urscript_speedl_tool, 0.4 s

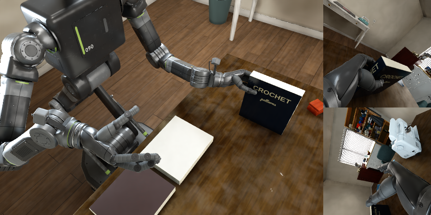R -63 451 316, 93 -15 34, 37 28 -89, 96, tips 15 -12 123, 21 106 124, 4 106 125, -13 107 122, -28 104 102. L 329 713 698, 76 24 -60, -62 0 -79, 34, tips 16 -24 124, 21 -73 125, 4 -73 125, -13 -73 122, -27 -88 110. Camera 887, -4 76 65, 100 5 0

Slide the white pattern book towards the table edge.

speedl(in_tool([0.000, 0.000, 0.000, 0.00, 0.00, 0.00]), a=5) # right
rq_move(0) # right
set_thumb([0.000, 0.000, 0.000]) # right
set_index([0.000, 0.000, 0.000]) # right
set_middle([0.000, 0.000, 0.000]) # right
set_ring([0.000, 0.000, 0.000]) # right
set_little([0.000, 0.000, 0.000]) # right
speedl(in_tool([-0.006, 0.000, -0.023, 0.00, 0.00, 0.00]), a=5) # left
rq_move(54) # left
set_thumb([-0.003, 0.059, 0.000]) # left
set_index([0.001, -0.055, 0.000]) # left
set_middle([0.000, -0.055, 0.000]) # left
set_ring([0.000, -0.055, 0.000]) # left
set_little([0.001, -0.022, -0.012]) # left
